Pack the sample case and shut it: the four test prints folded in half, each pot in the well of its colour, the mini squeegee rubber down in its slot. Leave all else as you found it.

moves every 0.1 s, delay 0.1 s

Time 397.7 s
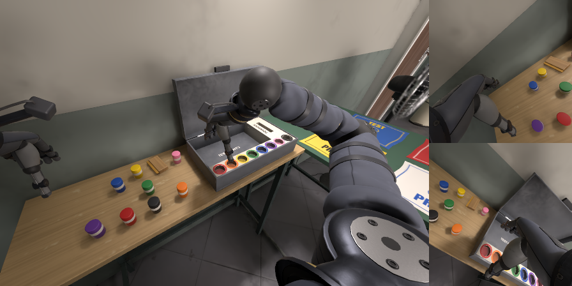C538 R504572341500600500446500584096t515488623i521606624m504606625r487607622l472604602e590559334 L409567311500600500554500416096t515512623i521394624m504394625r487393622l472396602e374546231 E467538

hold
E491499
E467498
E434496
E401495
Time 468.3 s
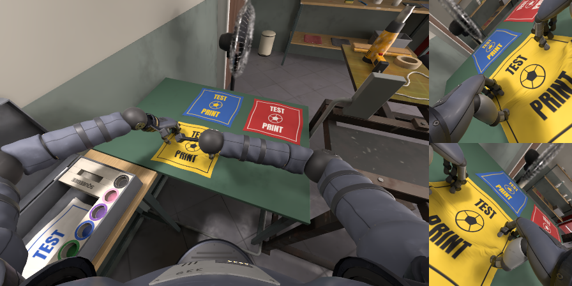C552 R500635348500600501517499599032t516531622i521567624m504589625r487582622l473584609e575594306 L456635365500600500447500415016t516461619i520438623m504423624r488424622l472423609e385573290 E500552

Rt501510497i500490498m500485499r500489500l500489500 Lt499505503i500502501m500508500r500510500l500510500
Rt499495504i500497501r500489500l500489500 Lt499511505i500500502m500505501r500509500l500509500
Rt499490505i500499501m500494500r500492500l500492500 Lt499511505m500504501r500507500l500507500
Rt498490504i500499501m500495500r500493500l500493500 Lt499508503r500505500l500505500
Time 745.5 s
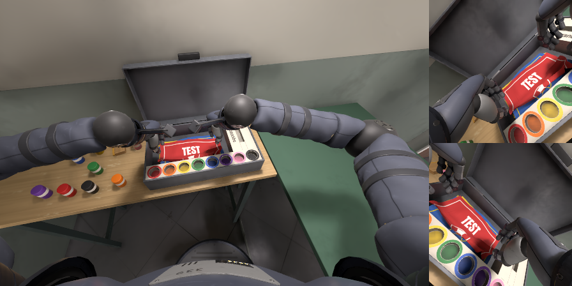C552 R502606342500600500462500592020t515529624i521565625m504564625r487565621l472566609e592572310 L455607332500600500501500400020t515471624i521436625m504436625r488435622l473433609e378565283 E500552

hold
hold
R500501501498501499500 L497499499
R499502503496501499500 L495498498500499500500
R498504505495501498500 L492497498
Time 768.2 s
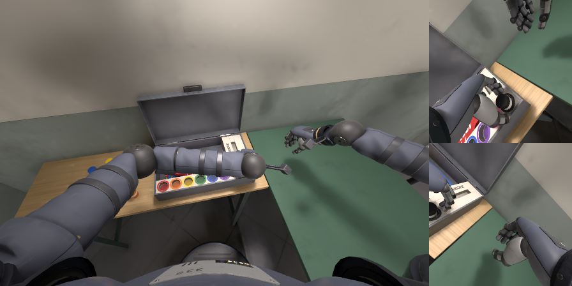C552 R581631348500600500464500593020t515529624i521565625m504564625r487565621l472566609e636565261 L536644332500600500484500401050t514486625i523421625m507421626r490459566l478460559e450592309 E500552

L498490499
L498484500
L496480500t500501500
L485483499
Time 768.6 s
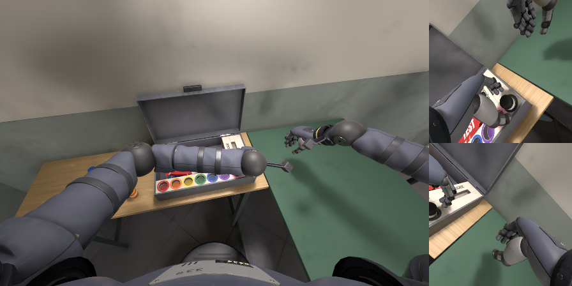C552 R581631348500600500464500593020t515529624i521565625m504564625r487565621l472566609e636565261 L535639332500600500484500401053t515487625i523419625m507419626r490460566l479461560e450591309 E500552

L473488498
L466493498500498500500e470495501
L464495498500495500500
L463497497500493500500
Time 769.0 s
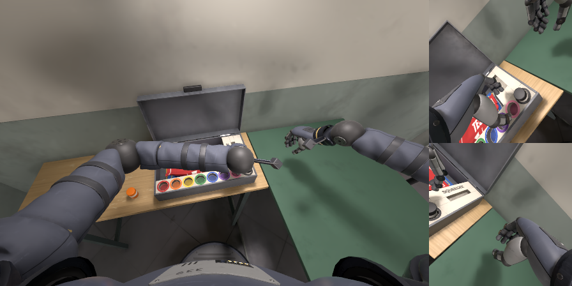C552 R581631348500600500464500593020t515529624i521565625m504564625r487565621l472566609e636565261 L522635331500600500488500401054t515488625i523419625m507419626r490460566l479461560e437589310 E500552

L463498497500493501500
L463498498500494501500e469498495
L461499498499494500500e467495494
L459499498499494500500
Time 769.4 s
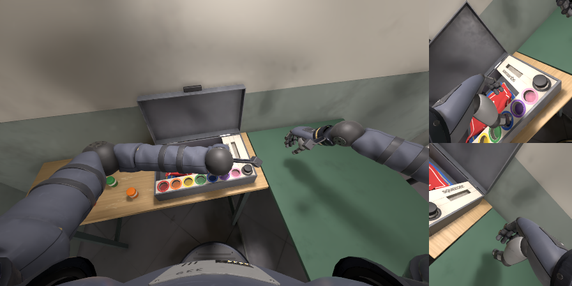C552 R581631348500600500464500593020t515529624i521565625m504564625r487565621l472566609e635565261 L508634330500600500496500400054t515488625i523419625m507419626r490460566l479461560e427589308 E500552

L458499498500494500500
L458499497500494501500
L458499497500494501500
L457500497500494500500e462491482
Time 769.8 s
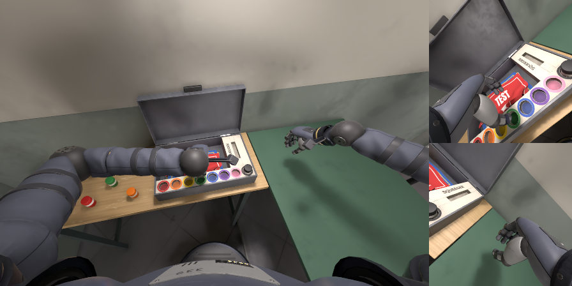C552 R581631348500600500464500593020t515529624i521565625m504564625r487565621l472566609e636565261 L487633329500600500506500400054t515488625i523419625m507419626r490460566l479461560e408587301 E500552

L455500497500494500500e461488480
L454499498500494500500
L453499498499494500500
L452499498499493500500
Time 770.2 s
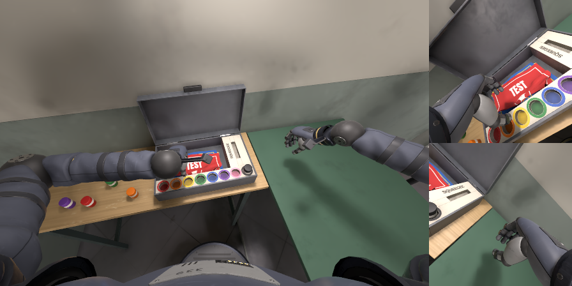C552 R581631348500600500464500593020t515529624i521565625m504564625r487565621l472566609e636565261 L470633328500600500514500401054t515488625i523419625m507419626r490460566l479461560e395583294 E500552

L451500498500493501500e465482469
L450501499500492501500e468480468
L449501502500491500500e471480466
L448503506500492500500e474481465
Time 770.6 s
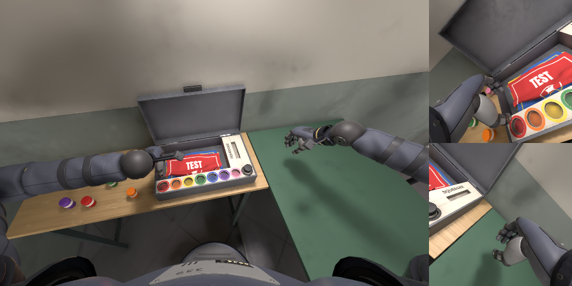C552 R581631348500600500464500593020t515529624i521565625m504564625r487565621l472566609e636565261 L449633328500600500525500403054t515488625i523419625m507419626r490460566l479461560e380576280 E500552

L449505511500493500500e479481469
L455510521500495500500
L464514532500496500500
L473519539500497500500
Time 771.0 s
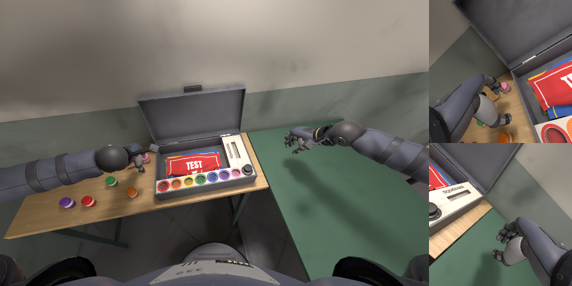C552 R581631348500600500464500593020t515529624i521565625m504564625r487565621l472566609e636565262 L426638337500600499535499406054t515488625i523419625m507419626r490460566l479461560e371569268 E500552

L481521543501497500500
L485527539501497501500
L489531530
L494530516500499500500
